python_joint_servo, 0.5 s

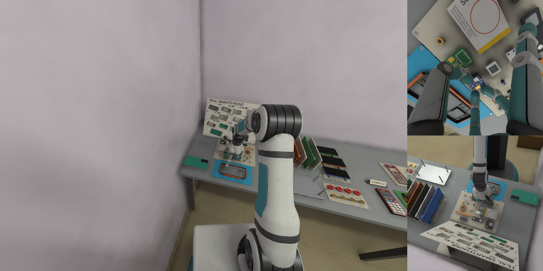R joints 4 37 102 0 40 104, 601 -41 19, 1 -1 -100, -30 -95 0, 23, tips 0 -20 132, 107 -35 135, 11 16 133, -11 16 132, -107 -35 135. Torso joints 633. Base. Camera 25 184 780, 73 -2 -69, -3 -100 0
arm.servo_j([0.076, 0.649, 1.782, -0.006, 0.694, 1.809])
arm.gripper.move(0.023)
arm.move_thumb(0.000, -0.020, 0.132)
arm.move_index(0.107, -0.035, 0.135)
arm.move_middle(0.011, 0.016, 0.133)
arm.move_ring(-0.011, 0.016, 0.132)
arm.move_little(-0.107, -0.035, 0.135)
torso.move(0.633)
base.move(0.000, 0.000, 0.000)

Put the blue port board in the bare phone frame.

arm.servo_j([-0.019, 0.519, 1.992, -0.011, 0.615, 1.883])
arm.gripper.move(0.020)
arm.move_thumb(0.000, -0.018, 0.131)
arm.move_middle(0.010, 0.014, 0.131)
arm.move_ring(-0.011, 0.015, 0.131)
